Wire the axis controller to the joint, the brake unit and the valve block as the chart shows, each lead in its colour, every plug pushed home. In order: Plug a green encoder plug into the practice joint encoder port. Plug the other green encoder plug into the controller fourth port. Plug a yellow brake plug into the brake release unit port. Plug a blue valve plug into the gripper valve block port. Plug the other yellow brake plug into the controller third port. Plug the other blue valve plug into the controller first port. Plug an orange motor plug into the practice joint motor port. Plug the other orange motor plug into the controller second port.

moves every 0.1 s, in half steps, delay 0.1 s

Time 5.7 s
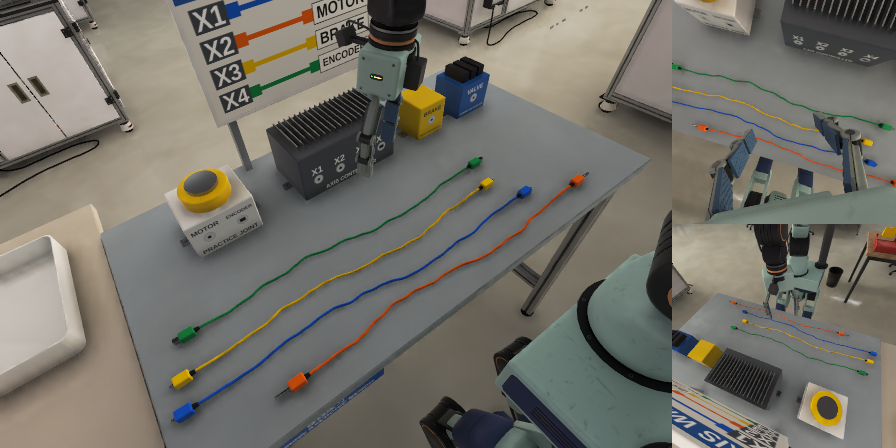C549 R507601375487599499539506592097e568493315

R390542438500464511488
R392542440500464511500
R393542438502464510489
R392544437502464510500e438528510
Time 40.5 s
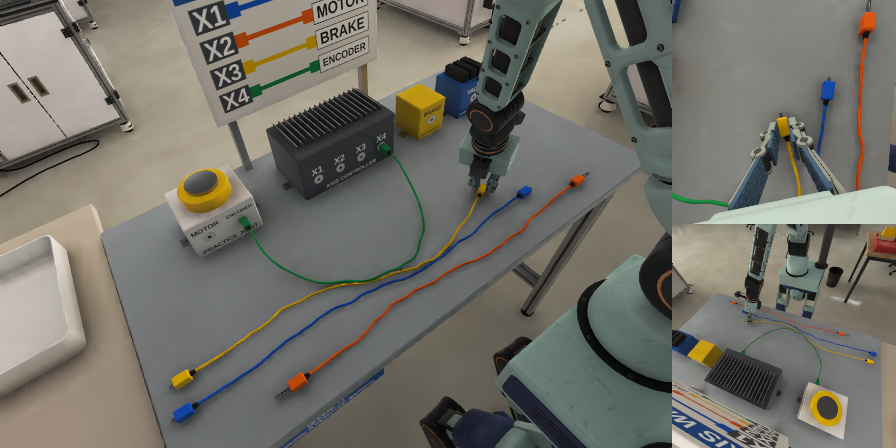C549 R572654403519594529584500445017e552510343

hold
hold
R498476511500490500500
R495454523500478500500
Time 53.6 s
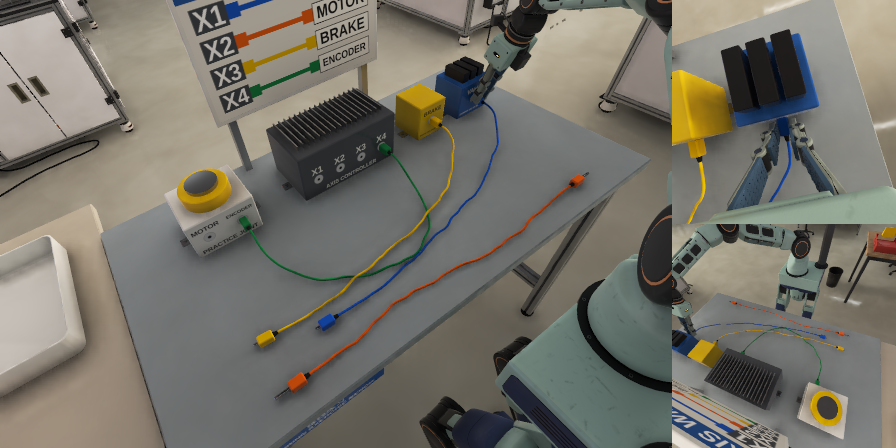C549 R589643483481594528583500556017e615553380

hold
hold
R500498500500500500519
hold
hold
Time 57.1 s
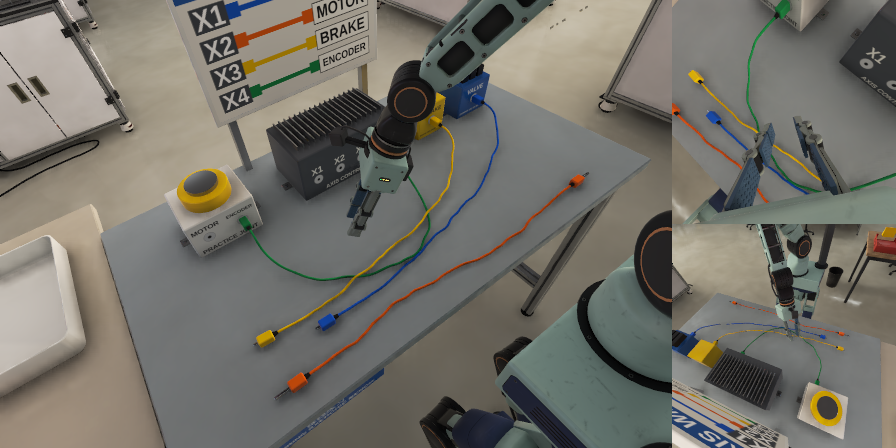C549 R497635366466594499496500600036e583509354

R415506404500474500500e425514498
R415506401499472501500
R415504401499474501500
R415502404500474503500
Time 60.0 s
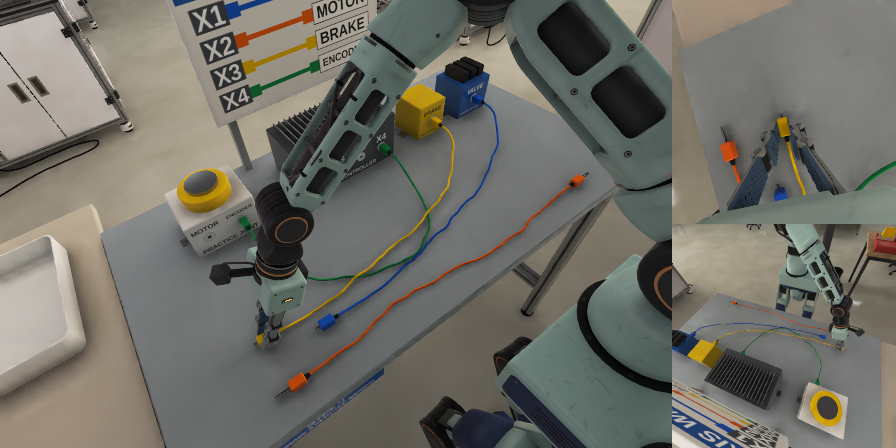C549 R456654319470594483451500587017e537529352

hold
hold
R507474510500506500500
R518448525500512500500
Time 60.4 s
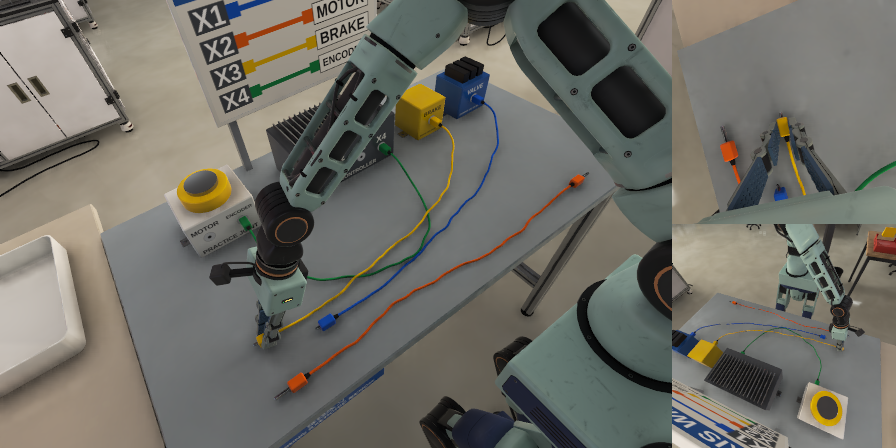C549 R456653319471594483451500587017e537529352

R533438544500522500500
R543444565500532500500
R555462585499538499500
R564484598499542499500
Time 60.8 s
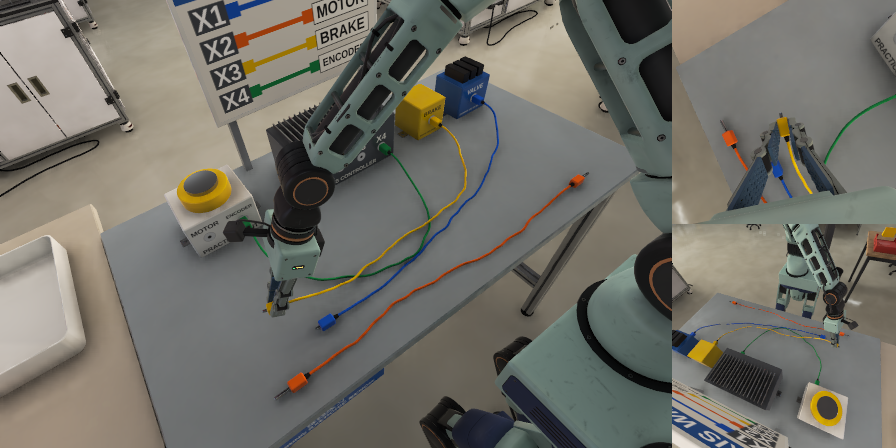C549 R463641330467594490469499595017e549518350

R569498608499548499500
R570500607501548499500
R570500607501548499500e539476490
R571500608501548499500e538482495
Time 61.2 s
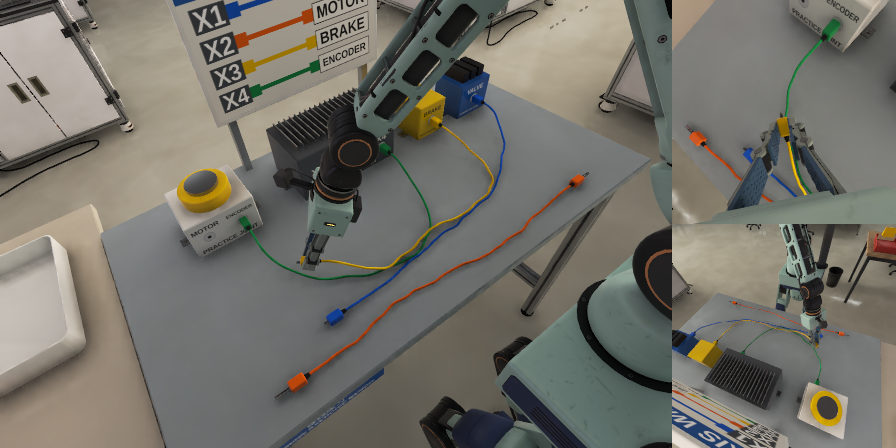C549 R478640353466594501503500600017e560510349

R570502607501546499500
R571500608501548499500
R571500608501550499500
R570500610501548499500
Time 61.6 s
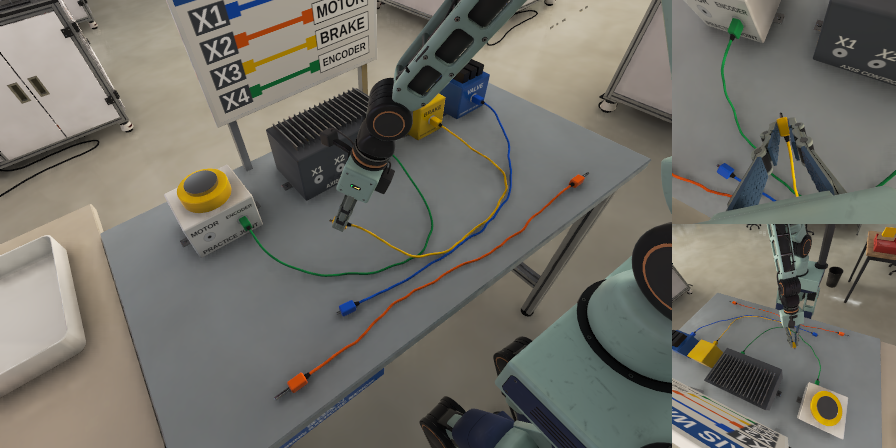C549 R494640377468594513538500592017e568507348

R570500610501548499500
R569500608501548499500
R557504597501542499500
R540506589501536499500
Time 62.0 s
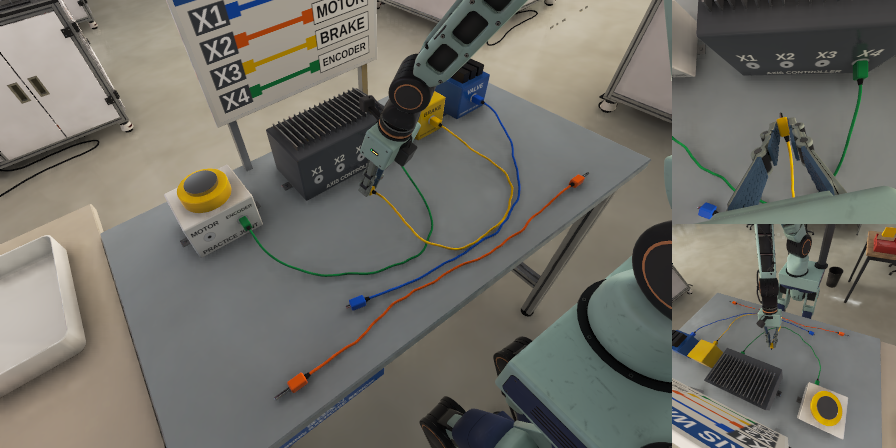C549 R509640400475594523568500573017e572507349

R515510575501528499500
R495514558501520499500
R484514546501514499500
R483512536501508501500
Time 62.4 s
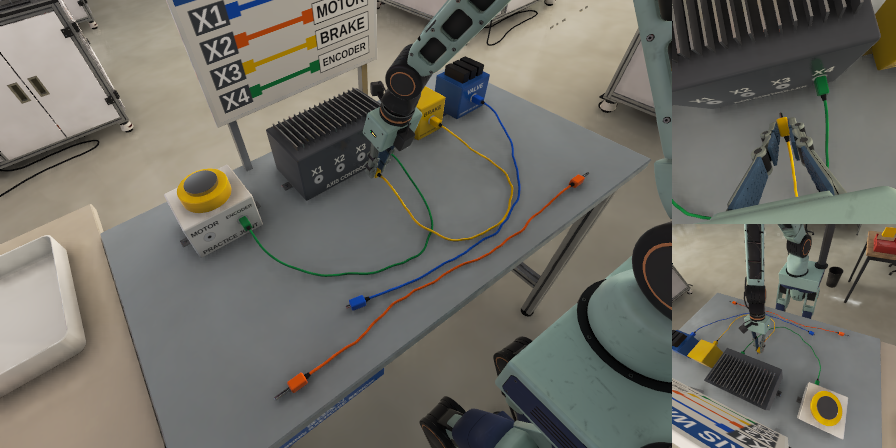C549 R511643415481594527581500559017e569512354

R488506519501504501500
R495502506
hold
hold
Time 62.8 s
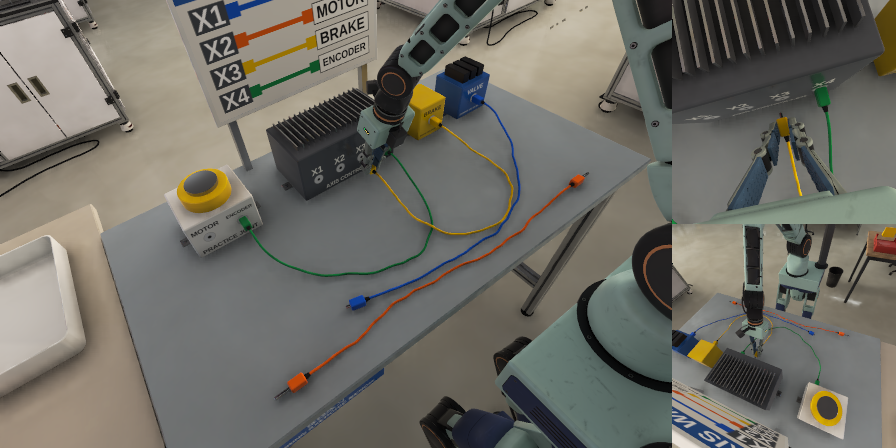C549 R509644419481594528583500556017e566515357

R499498516
R498496528
R495498526
R494498519e506512514
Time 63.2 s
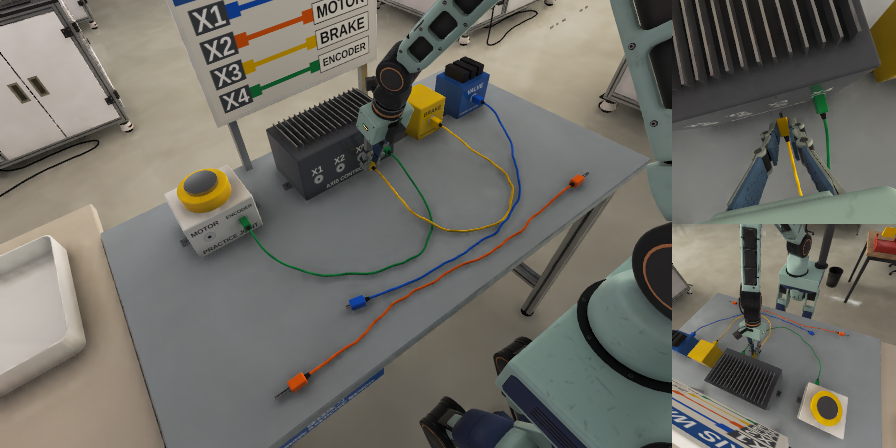C549 R509643423481594528583500556017e567516358

R491500516
R489498517
R486498517
R484500520
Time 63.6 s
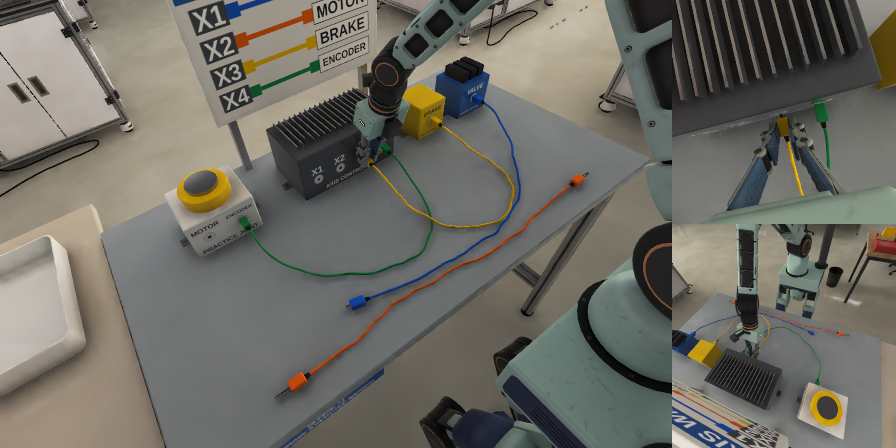C549 R508643425482594527583500556017e567518361

R482500525
R478500529
R482500525
hold
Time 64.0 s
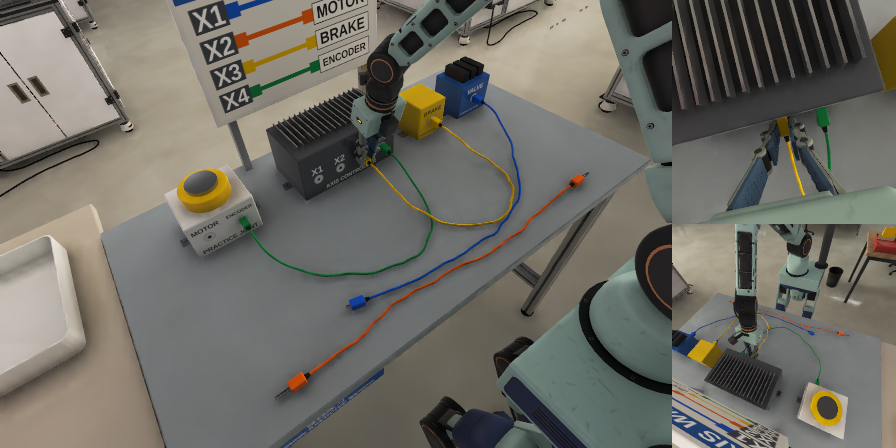C549 R507643427483595526583500556017e567520363

hold
R493500510
R501500499
R503498497
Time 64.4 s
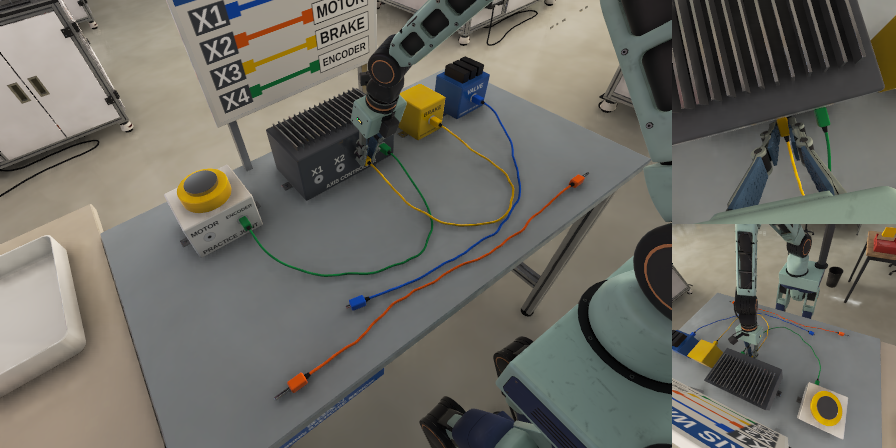C549 R507643427482594527583500556017e567520362

R503498497
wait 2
R501498499500500500519
R500498500
hold
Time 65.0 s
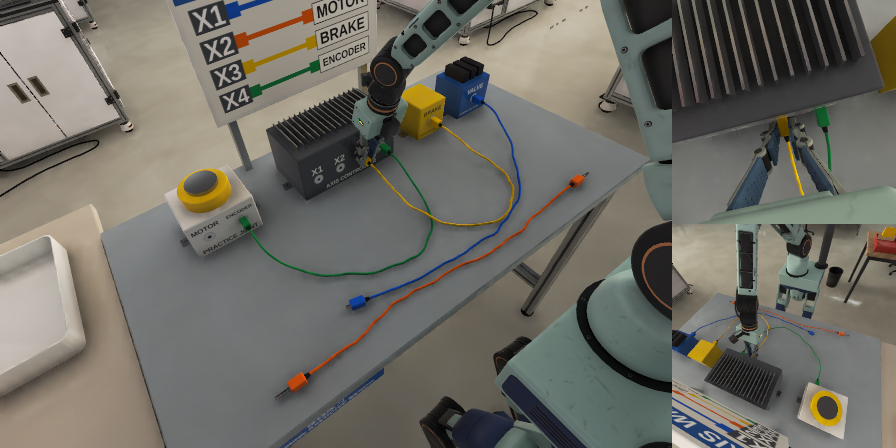C549 R507643427481594528583500556017e567519361

hold
hold
hold
hold
R508478488
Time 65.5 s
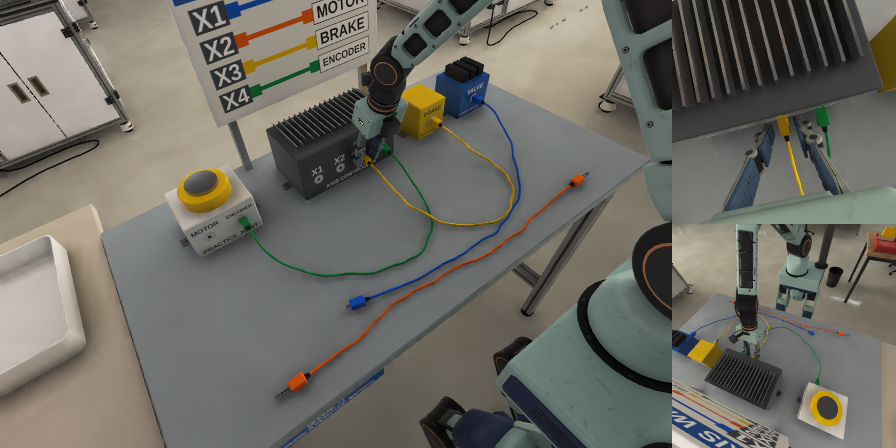C549 R507643426481594528583500556036e567519361

R515456473500498500500
R518442448500492500500
R513448427500482500500
R501472408500468500500
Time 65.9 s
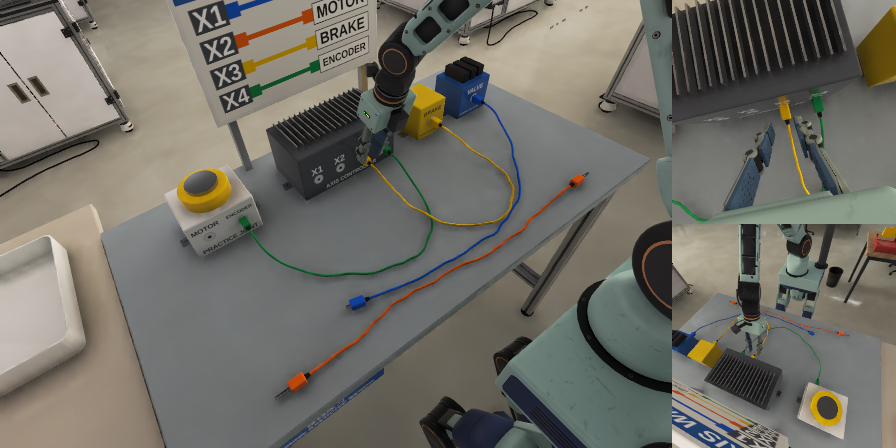C549 R510634418479594528580500560036e571512355

R491496390499454499500
R485508382499448499500
R481510380497448500500
R481510378497448500500
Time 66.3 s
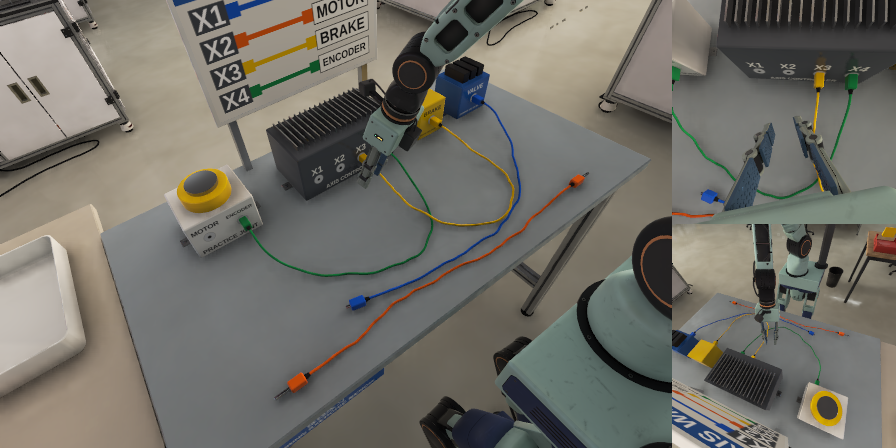C549 R508633395472594520556499583036e577504347

R482510379497448500500e524496498
R483510380499448501500e520500505
R483510380499446501500e513502507
R482510379497446500500
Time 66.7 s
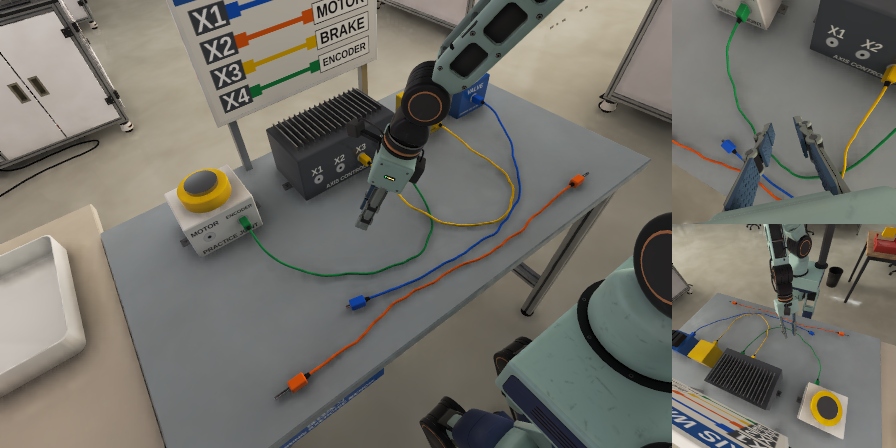C549 R504635368466594508520499598036e581502345

R482512382497448500500
R485510393497454500500
R487508406497460500500
R491506431497470500500
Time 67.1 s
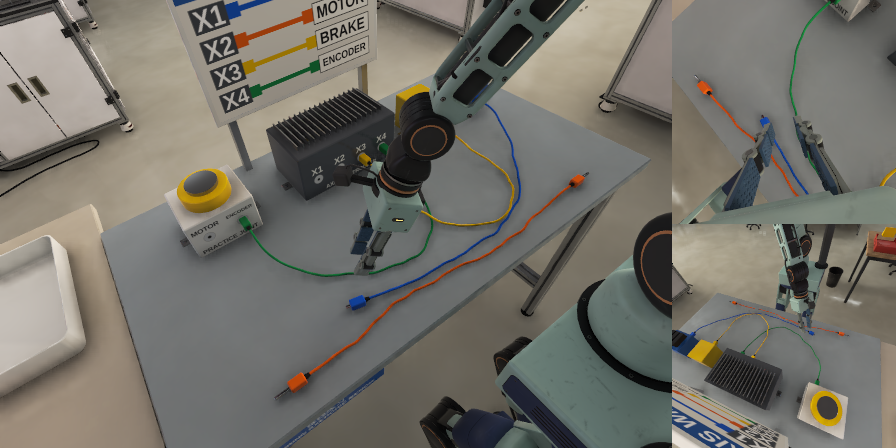C549 R500637344466594495483499599036e580503345

R493504455500480500500
R498502476500490500500
hold
R500500500
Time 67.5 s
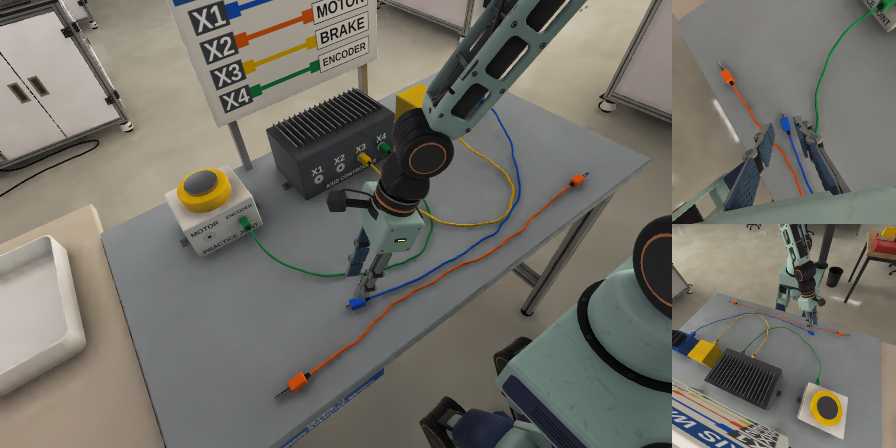C549 R499637335468594491471499596036e577503345

hold
R497506500499498501500
R497528500500494500500
R497552500500490500500
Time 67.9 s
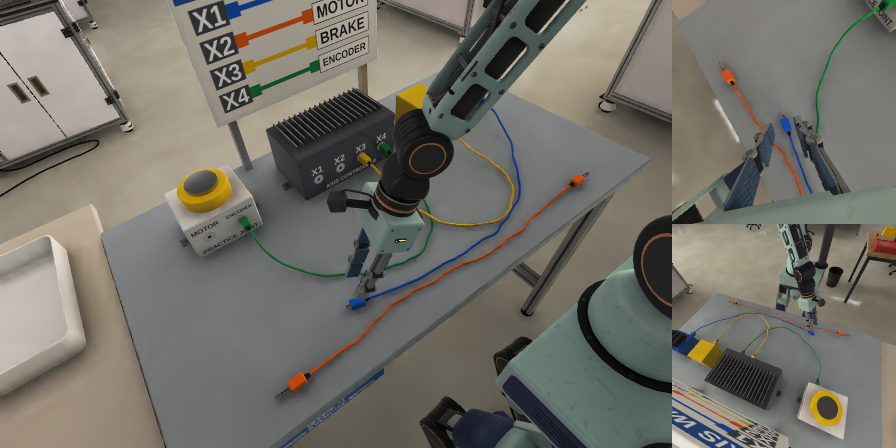C549 R499639335467594490470500595036e577504346

R499558499500490500500
R501552499500494500500
R503542500
R500534500
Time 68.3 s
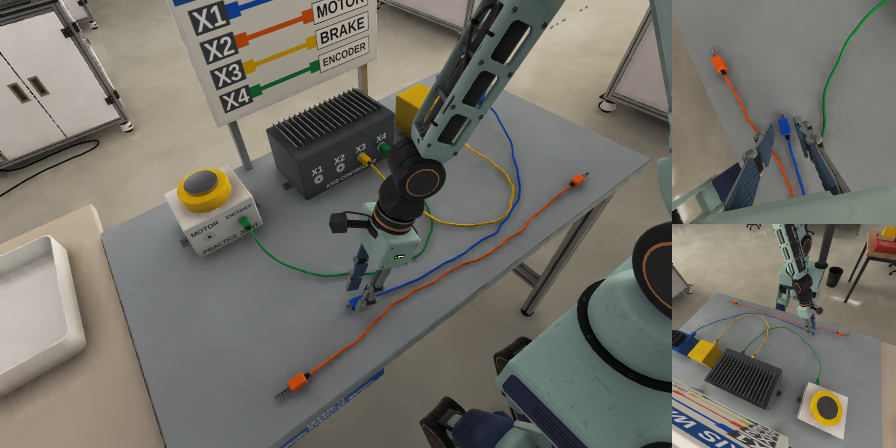C549 R499651335468594488464500593036e567509351

R500520500
hold
hold
hold
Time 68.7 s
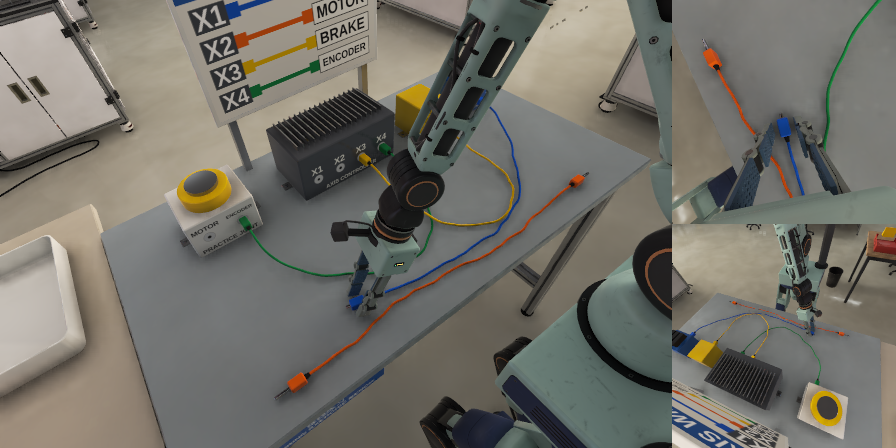C549 R499654335468594488464500593036e561511350

R500500500500500500464
hold
hold
hold
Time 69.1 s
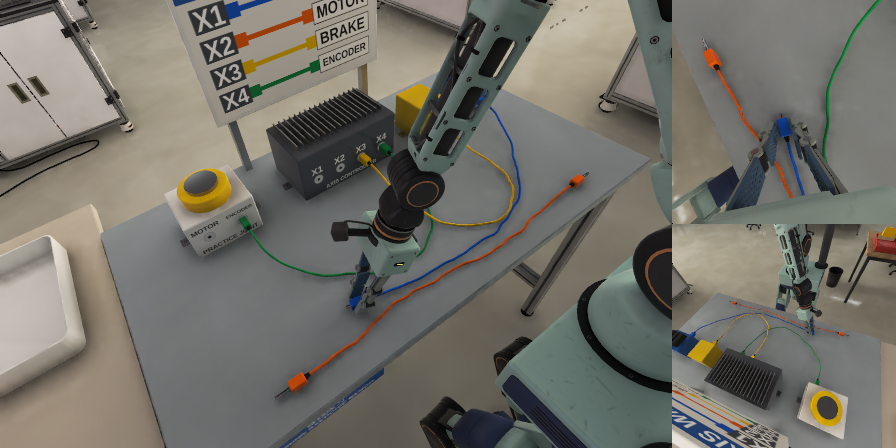C549 R499654335468594488464500593018e561511350

hold
hold
hold
hold
R498474511500506500500
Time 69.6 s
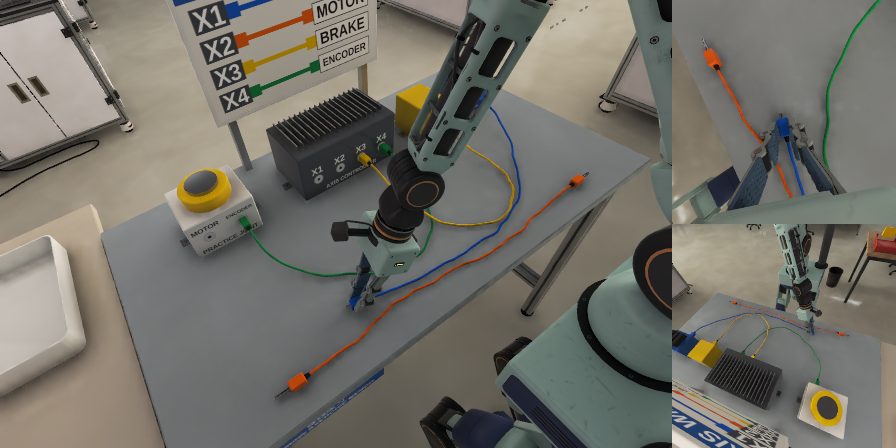C549 R499654335468594488464500593017e561511350

R495448526500516500500
R494426541500528500500
R490418554500538500500
R488420565500546500500
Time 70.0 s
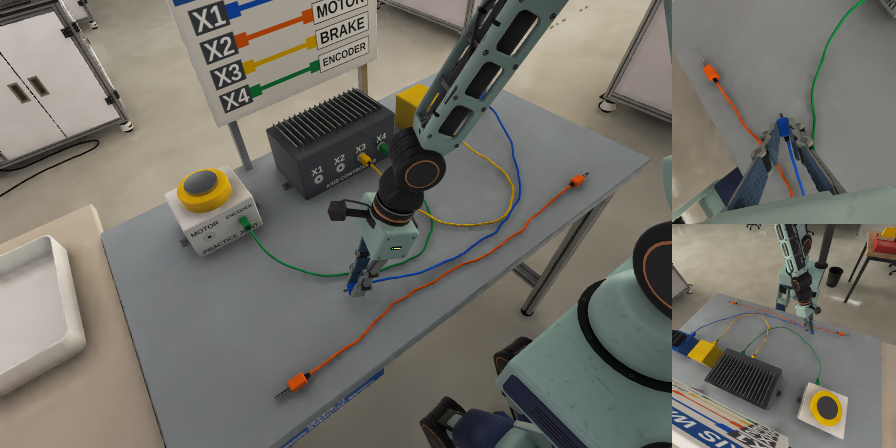C549 R498644340467594492476499597017e571506348

R485434574499552501500
R483458583500556500500
R483482588500556500500e477494481
R482508593500556500500
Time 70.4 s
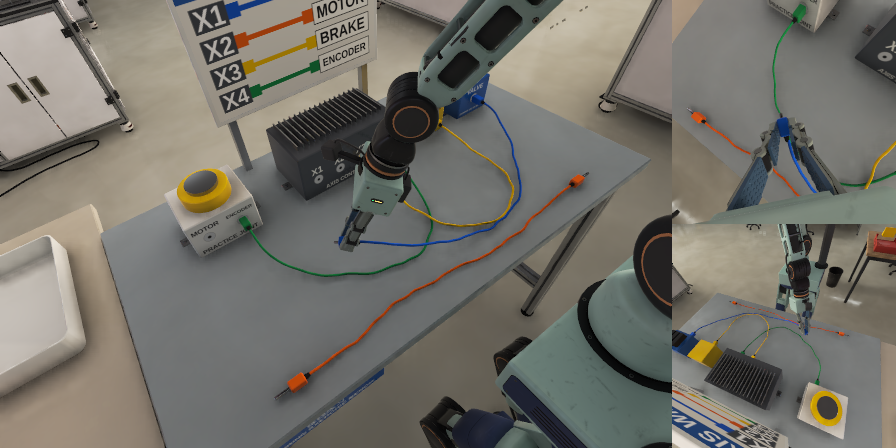C549 R495630356466594504513500599017e577500340

R483528597501558499500
R483536597503556500500
R483536594503556500500
R482534590503550500500
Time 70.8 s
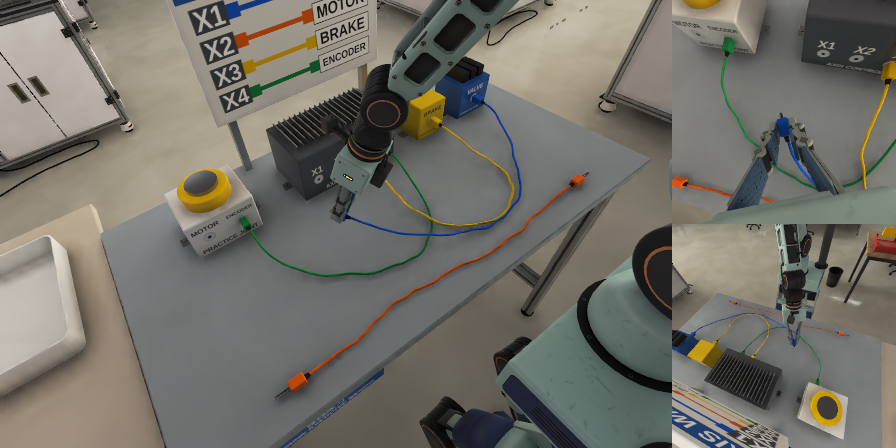C549 R491634376471594517553501585017e566503341

R478530579503540500500
R477526566503532500500
R475522556503524500500
R475518545503516500500
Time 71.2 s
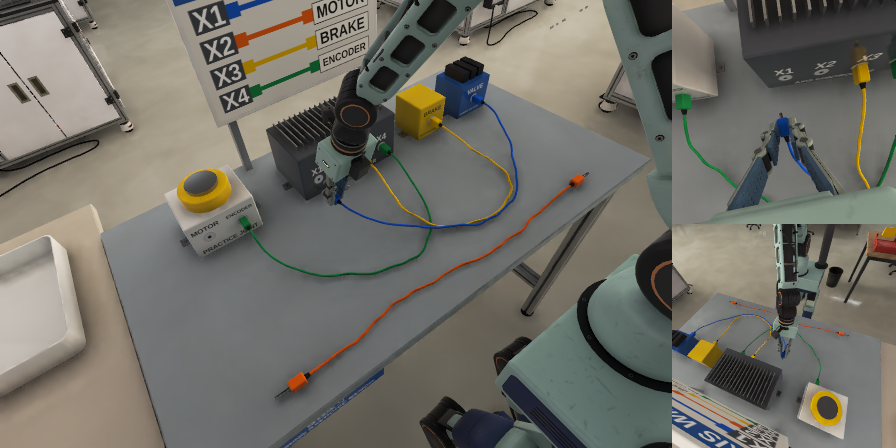C549 R487641394478594526577501564017e553511344

R478514532503512500500
R489508517
R496502504
hold
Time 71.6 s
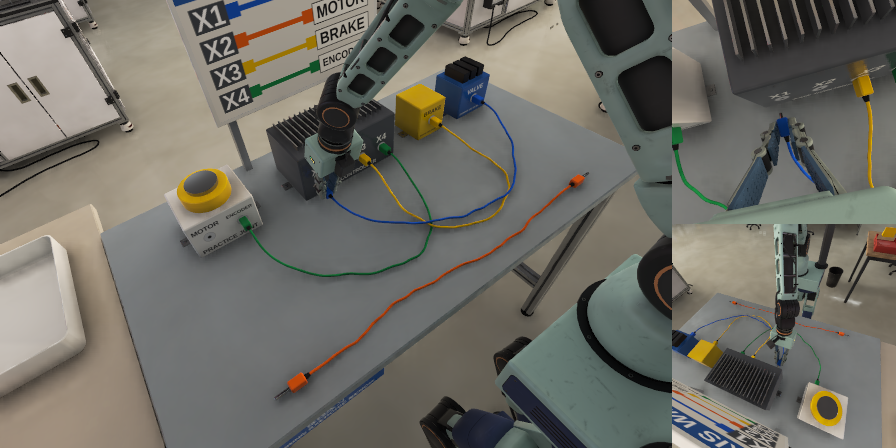C549 R483644401481594529583500556017e547516347

hold
R499498513
R498494526
R497496527
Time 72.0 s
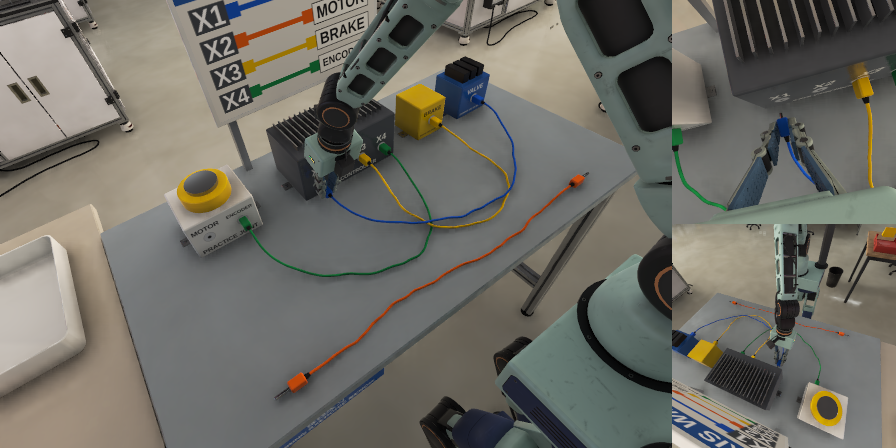C549 R482644402480594529582500557017e547516347

R492500520
R491500516e503512517
R489500514
R489500517
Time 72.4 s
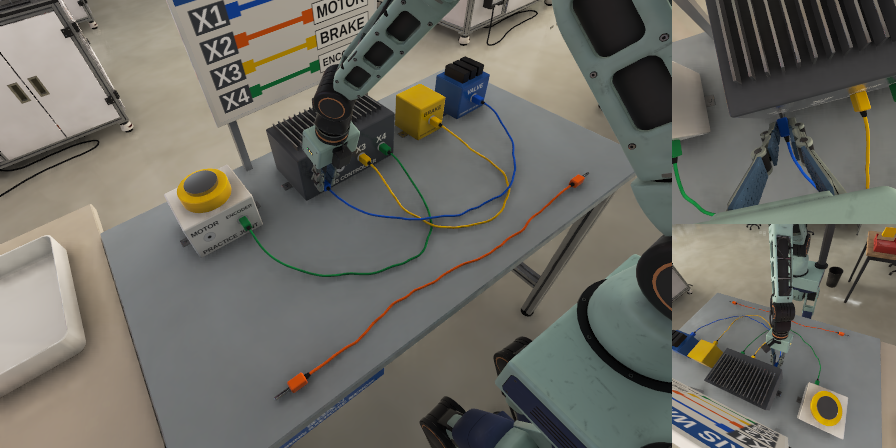C549 R481643407481594529583500556017e548518351

R485500522
R481500526
R480500530
R482500525
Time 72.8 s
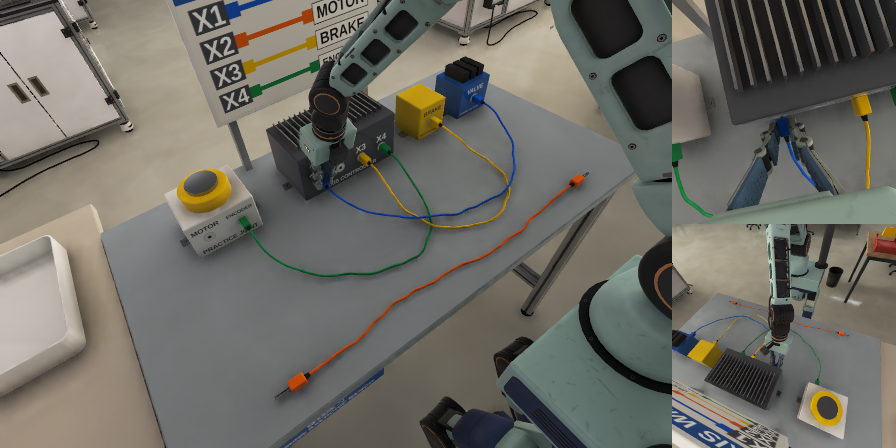C549 R480643408482594527583499556017e548520353

hold
hold
R493500510
R501500499
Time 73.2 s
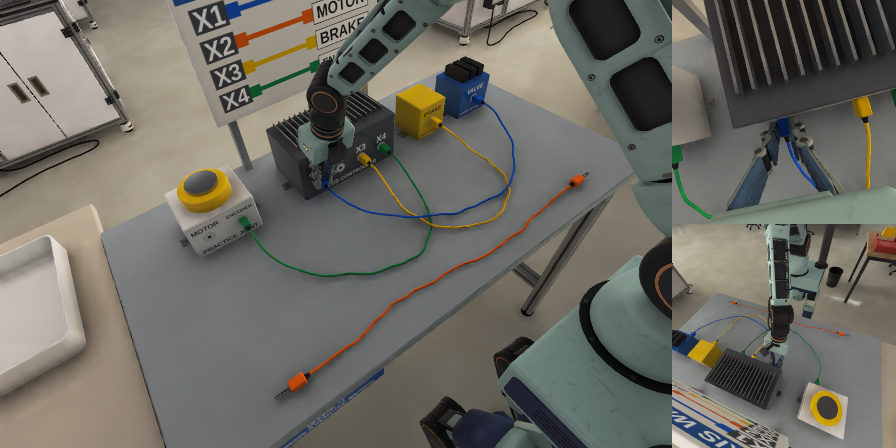C549 R480643408482595527583499556017e548521353

R504500496
hold
hold
R501498499499500499519
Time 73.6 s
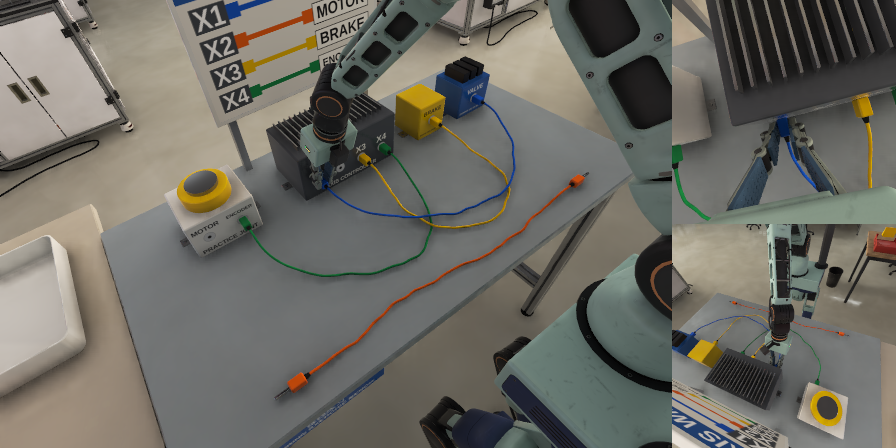C549 R480643408480594529583500556017e548519352

R500498500
R500500500500500500500
hold
hold
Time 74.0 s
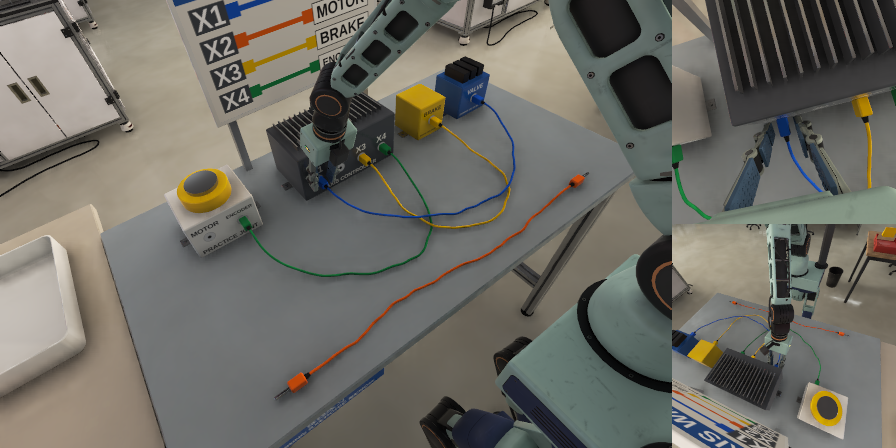C549 R480643408481594529583500556036e548519352

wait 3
R509476487
R516452471500498500500
R518442446500490500500
R513450422500478500500
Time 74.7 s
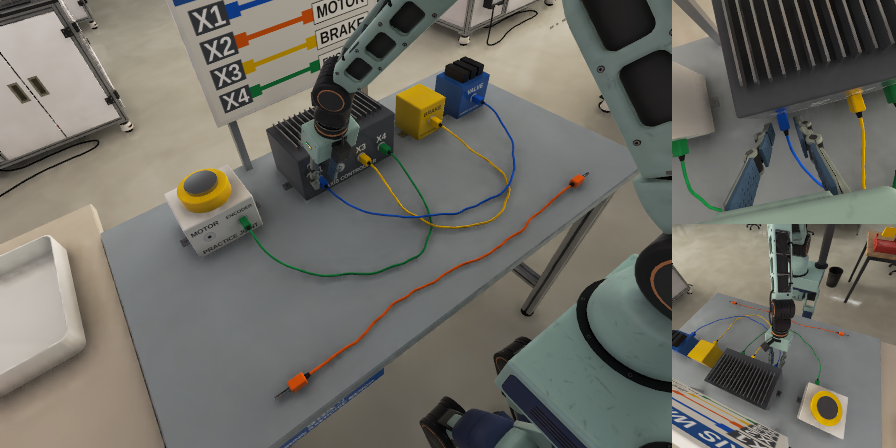C549 R482638406480594529582500557036e551515349

R502472401500464500500
R491494384499450499500
R483506375499444499500
R483508375499442499500
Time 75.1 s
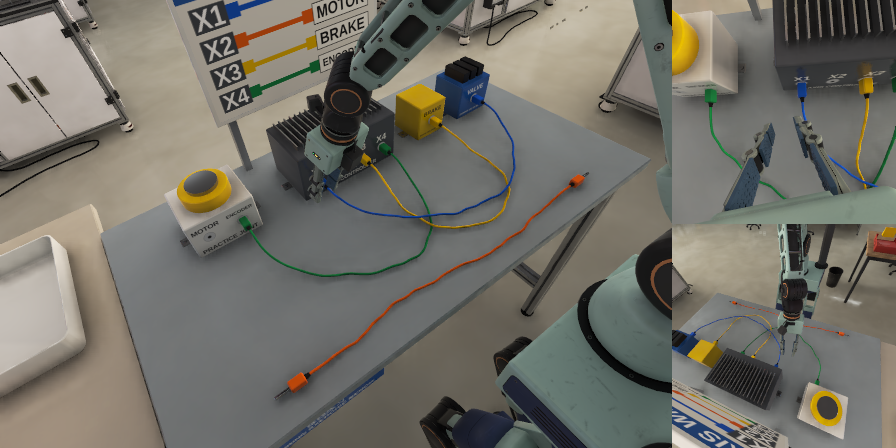C549 R483632385474594523565499576036e558506340

R485510373497442500500
R483510377497444500500
R483508375497442500500
R485508376499442499500
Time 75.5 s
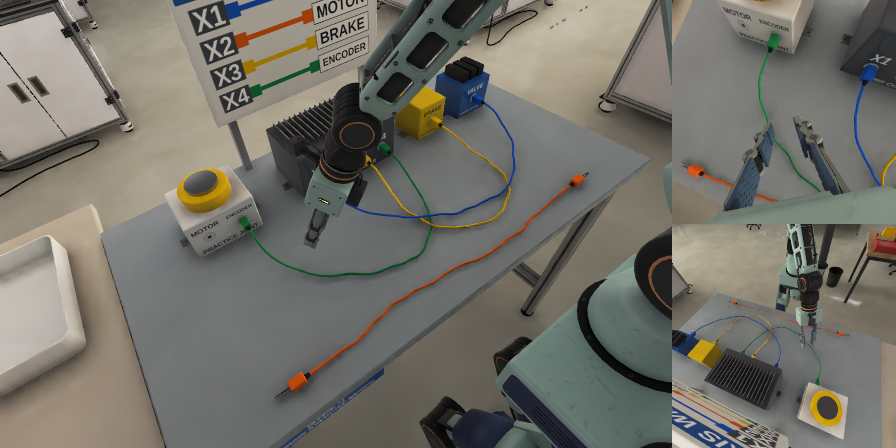C549 R479634358467594510528499596036e560503338

R485508373499442499500e495514520
R483508375497442500500e487518523
R485508376497442500500e478520521
R486508377497444500500e469524518
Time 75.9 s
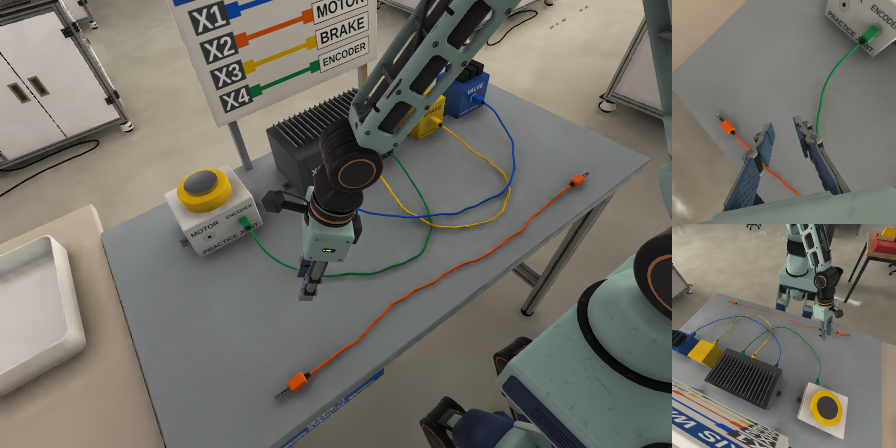C549 R476635331466594496485499599036e559505340

R486508386497448500500e467528518
R488508401499456499500e465528517
R491506428500466500500e472522512
R494502453499478501500e480516509
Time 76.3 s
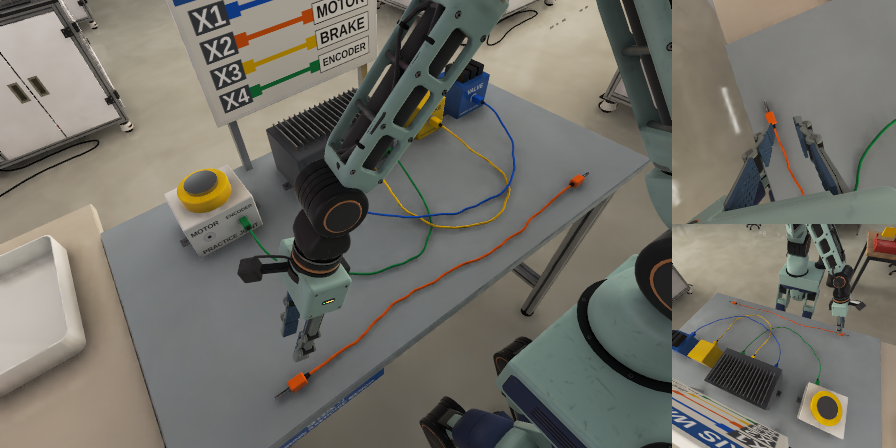C549 R473637306471594483449500586036e551510342

R498500476497488500500e492508506
Re497504503
hold
hold
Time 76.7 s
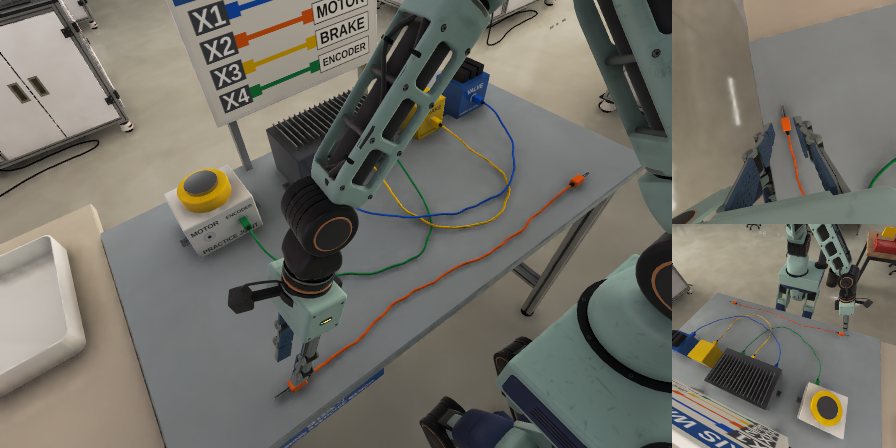C549 R472637300473594479439500579036e549512343

R500530497500504500500
R500556497500506500500
R500562497500504500500
R501552499501504501500
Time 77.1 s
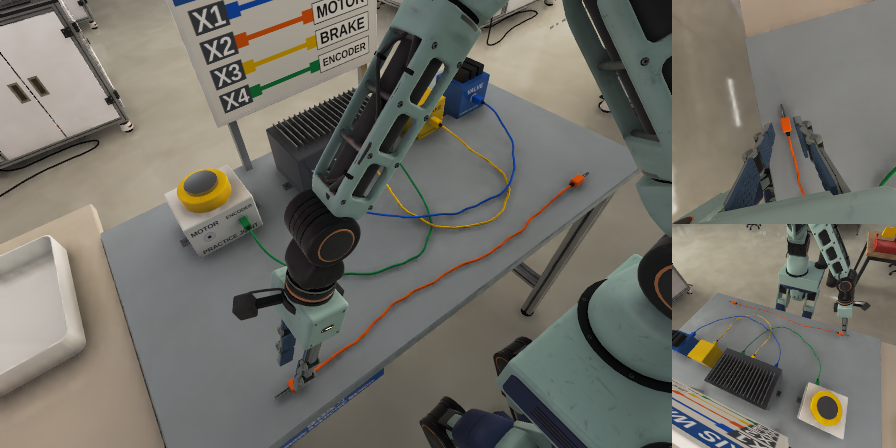C549 R472643299473594480441500581036e544514341

R501544499
R501534499
R501520501
hold
